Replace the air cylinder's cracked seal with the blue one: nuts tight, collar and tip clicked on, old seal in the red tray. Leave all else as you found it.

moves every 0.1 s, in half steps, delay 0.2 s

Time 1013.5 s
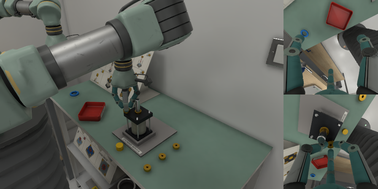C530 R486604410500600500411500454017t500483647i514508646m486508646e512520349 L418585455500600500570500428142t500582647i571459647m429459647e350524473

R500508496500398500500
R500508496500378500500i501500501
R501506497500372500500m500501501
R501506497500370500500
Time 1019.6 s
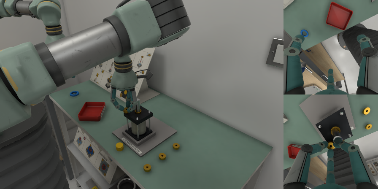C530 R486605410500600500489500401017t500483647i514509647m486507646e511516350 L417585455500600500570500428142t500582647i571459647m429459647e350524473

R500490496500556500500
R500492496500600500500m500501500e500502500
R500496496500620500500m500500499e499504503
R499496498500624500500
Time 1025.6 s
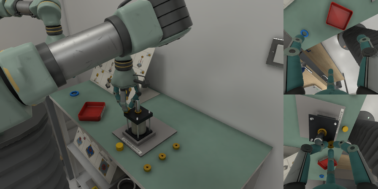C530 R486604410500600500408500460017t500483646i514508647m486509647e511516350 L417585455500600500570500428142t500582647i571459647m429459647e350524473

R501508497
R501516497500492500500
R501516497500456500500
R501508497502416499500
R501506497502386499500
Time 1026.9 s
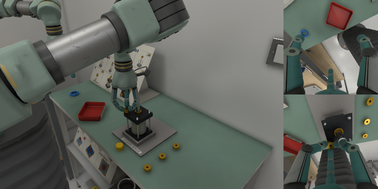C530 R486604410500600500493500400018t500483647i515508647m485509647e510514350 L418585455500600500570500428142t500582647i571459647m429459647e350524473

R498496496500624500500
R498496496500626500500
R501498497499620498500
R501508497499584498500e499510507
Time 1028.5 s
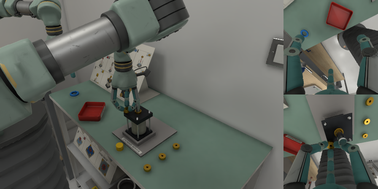C530 R486604410500600500493500400017t500483646i515509647m486509647e510514351 L418585455500600500570500428142t500582647i571459647m429459647e350524473

R498498496500622500500i500500499
R499498498500626500500
R499498498500620500500e501508502
R501508497500584500500
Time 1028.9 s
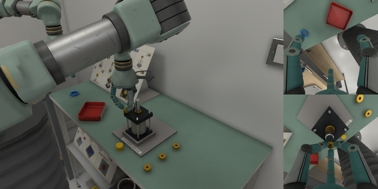C530 R486603410500600500429500429017t500483646i514508646m486509646e510515350 L418585455500600500570500428142t500582647i571459647m429459647e350524473

R500516496500536500500
R500516496500470500500
R500508496500418500500
R500506496500384500500t500500501m499500501
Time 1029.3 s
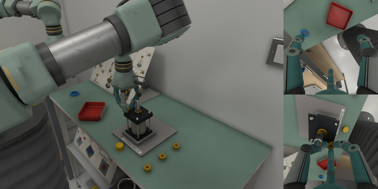C530 R486605410500600500411500453017t500484646i515509646m486508646e511516350 L417585455500600500570500429142t500582647i571459647m429459647e350524473

R501506497500374500500i500499501
R501506497500372500500
R500504496500378500500
R500496496500414500500
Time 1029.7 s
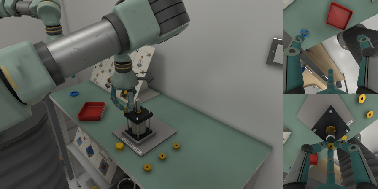C530 R486605410500600500464500407017t500483647i514509647m486508646e510515351 L417585455500600500570500428142t500582647i571459647m429459647e350524473

R500488496500462500500
R500488496500526500500i500498500
R500490496500580500500e498496501
R498494496500612500500i500500499
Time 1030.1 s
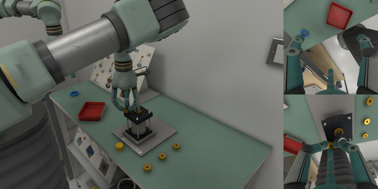C530 R486604410500600500493500400018t500483647i515508647m485508647e510514350 L418585455500600500570500428142t500582647i571459647m429459647e350524473

R498496496500624500500i500501500
R499496498500626500500
R501500497500620500500
R501508497500584500500
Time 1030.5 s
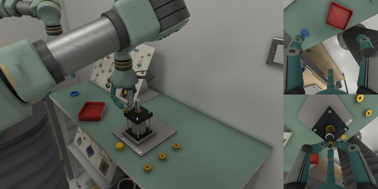C530 R486603410500600500429500429017t500483647i514508647m485508647e510514350 L417585455500600500570500428142t500582647i571459647m429459647e350524473

R498516496500536500500
R498514496500470500500
R498508496500416500500
R500506496500384500500
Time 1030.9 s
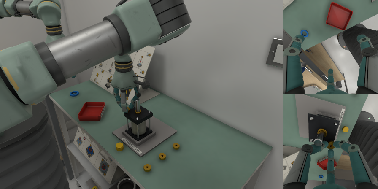C530 R486605410500600500411500454017t500483647i515509647m485508647e510516350 L418585455500600500570500428142t500582647i571459647m429459647e350524473

R501506497500374500500t500500499i500499500m501500500
R501506497500372500500
R500504496500378500500m501501500
R500496496500414500500
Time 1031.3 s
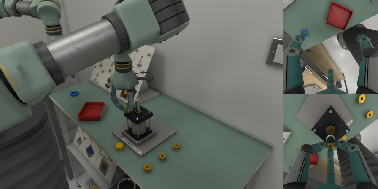C530 R486605410500600500464500407018t500483646i514509647m485508647e510515351 L417585455500600500570500428142t500582647i571459647m429459647e350524473

R500488496500462500500t500501500
R501486497500526500500
R501488497500580500500e498496501
R498494496500612500500
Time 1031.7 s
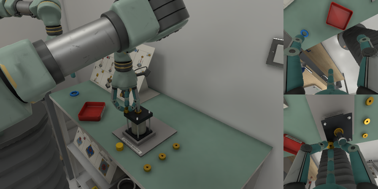C530 R486604410500600500493500400017t500484646i515508647m486509647e510514351 L418585455500600500570500428142t500582647i571459647m429459647e350524473

R498496496500624500500
R498498496500626500500m500499500
R501500497499620498500
R501510497499584498500
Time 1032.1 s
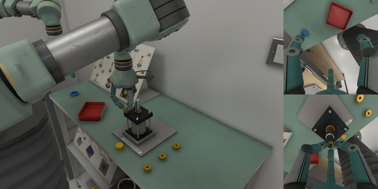C530 R486603410500600500429500429017t500484646i514508647m486509647e510514350 L417585455500600500570500428142t500582647i571459647m429459647e350524473

R499516498500534500500
R498514496500470500500
R500508496500418500500i500501500
R500508496500386500500m499501501
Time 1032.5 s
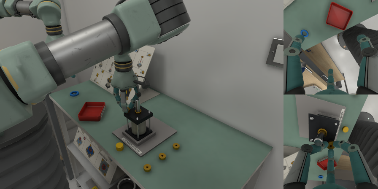C530 R486605410500600500412500453016t500484646i515508647m486507646e510516351 L417585455500600500570500428142t500582647i571459647m429459647e350524473

R501508497500374500500m499502501
R500508496500370500500m499503501
R502506495500378500500
R502506495500414500500t500500501i500499500m499503502
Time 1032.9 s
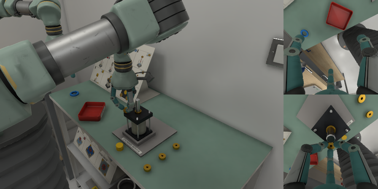C530 R486605410500600500464500407017t500484646i514509646m486507646e510515351 L417585455500600500570500428142t500582647i571459647m429459647e350524473

R502506495500454500500m499504502
Ri500498500
hold
hold
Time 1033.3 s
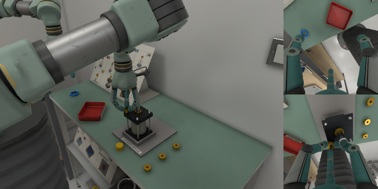C530 R486605410500600500501500400017t500484647i514509646m485508647e509514351 L417585455500600500570500429142t500582647i571459647m429459647e350524473

R500496496
R500488496500506500500m501503501
R500486496500542500500i500498501m501502501e496492502
R500490496500584500500t500500499m501499499e498496501
R500494496500614500500i499500500m501497499e499502503
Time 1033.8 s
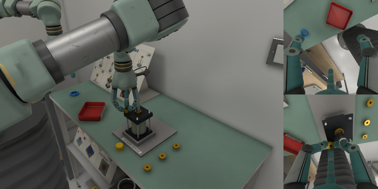C530 R486604410500600500498500400019t500483647i515508646m485511648e509513351 L418585455500600500570500428142t500582647i571459647m429459647e350524473

R498496496500624500500
R499496498500626500500i500501499
R501498497500620500500
R501508497500584500500
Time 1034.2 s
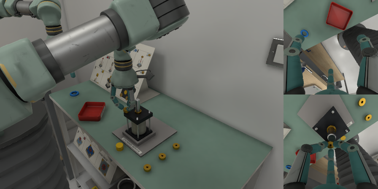C530 R486603410500600500436500423017t500483646i514508647m486509647e510513350 L417585455500600500570500428142t500582647i571459647m429459647e350524473

R501518497500534500500
R498516496500468500500
R500508496500418500500
R500508496500386500500
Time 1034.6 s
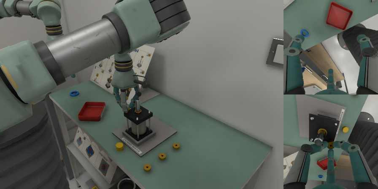C530 R486605410500600500410500457017t500483646i515508646m487508646e510515350 L417585455500600500570500429142t500582647i571459647m429459647e350524473

R503508496500374500500t500501500m499502501
R503506496500372500500i500499501
R502504495500378500500m499503501
R500496496500414500500t500501500
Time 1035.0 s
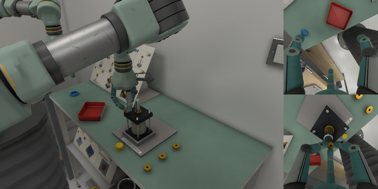C530 R486605410500600500455500411017t500483647i514509646m486507646e510514351 L417585455500600500570500428142t500582647i571459647m429459647e350524473

R500488496500462500500m499503502
R501488497500526500500
R501490497500580500500i500498500m500501500e498494501
R498494496500612500500i500499500m501499499
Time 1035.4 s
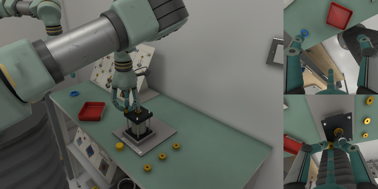C530 R486604410500600500497500400018t500484647i514509647m485509647e509513351 L418585455500600500570500428142t500582647i571459647m429459647e350524473

R498494496499624498500i500500499
R498496496499626498500i500501500
R501500497500620500500i500501500
R501508497500584500500
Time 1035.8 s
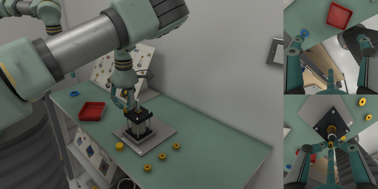C530 R486603410500600500436500423017t500484647i514508647m485509647e509513351 L417585455500600500570500428142t500582647i571459647m429459647e350524473

R500518496500536500500
R498516496500470500500
R498508496500418500500t500499500
R500506496500384500500
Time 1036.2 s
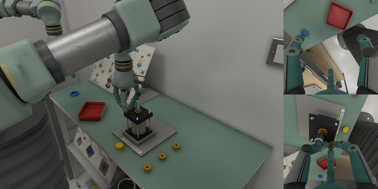C530 R486605410500600500410500457017t500484646i514508647m486509646e510515351 L418585455500600500570500429142t500582647i571459647m429459647e350524473

R501506497500374500500
R501506497500370500500
R500504496500378500500
R500496496500414500500i501499500
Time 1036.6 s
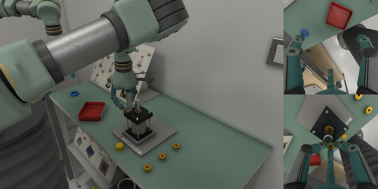C530 R486605410500600500455500411017t500483646i514509646m485508646e509514351 L417585455500600500570500428142t500582647i571459647m429459647e350524473

R500488496500462500500
R500486496500528500500t500501500m501501501
R498488496500580500500e499496498
R498494496500612500500
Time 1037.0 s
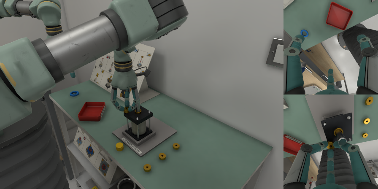C530 R486604410500600499497499400018t500483647i514508647m485508647e509513351 L418585455500600500570500428142t500582647i571459647m429459647e350524473

R499496498500622500500m500499499
R501498497500626500500
R501498497500620500500
R500508496500584500500
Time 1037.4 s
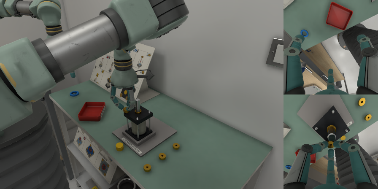C530 R486603410500600500437500423017t500484647i515508646m486508647e509513351 L417585455500600500570500428142t500582647i571459647m429459647e350524473

R498516496500536500500
R498516496502470499500
R499508498502418499500
R500506496500384500500m499501501
